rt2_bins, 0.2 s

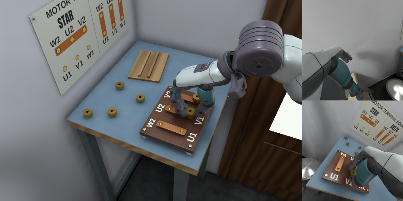R 640 -345 59, 1 1 -100, 99 -13 1, 15, tips 15 40 152, 34 72 153, 10 79 154. L 825 152 330, 0 0 -100, -100 0 0, 119, tips 21 13 152, 30 -130 154, 6 -130 154. Base. Camera 518 105 570, 33 -62 -71, -90 -43 -4

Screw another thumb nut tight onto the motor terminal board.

0 127 129 127 129 127 150 255 129 129 128 128 128 128 128 128 128 128 128 128 128 128 128 0 128 128 128 128 128 128 128 128 128 128 128 128
